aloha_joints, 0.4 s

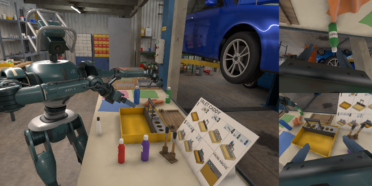R joints 97 18 -89 95 97 -38 0, 469 149 269, 18 79 -58, 98 -22 0, 110. L joints 121 111 -112 83 -133 59 29, 296 816 165, 32 66 -67, -79 58 20, 75. Torso joints 411. Base. Camera 1032 -444 588, -60 74 -31, 77 64 4
[2.120, 1.944, -1.962, 1.442, -2.325, 1.025, 0.503, 0.68, 1.692, 0.311, -1.548, 1.663, 1.686, -0.668, 0.004, 1.00, 0.411, 0.000, 0.000, 0.000]

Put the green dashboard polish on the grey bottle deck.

[2.167, 1.937, -2.062, 1.328, -2.421, 0.918, 0.829, 0.68, 1.693, 0.311, -1.548, 1.662, 1.686, -0.669, 0.004, 1.00, 0.411, 0.000, 0.000, 0.000]
